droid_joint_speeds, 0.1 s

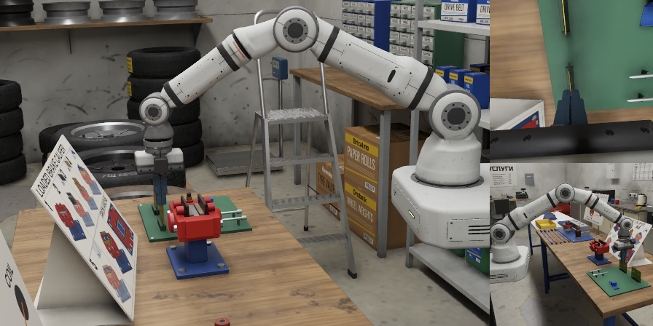R joints 5 56 69 0 55 72, 739 -60 72, 1 0 -100, -97 -22 -1, 0. Torso joints 578. Base. Camera 562 1529 589, -2 -96 -26, -100 3 -3

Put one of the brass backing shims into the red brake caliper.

[0.01, -0.14, 0.03, 0.00, 0.10, -0.01, 1.00, 0.001, 0.000, 0.000, 0.00]
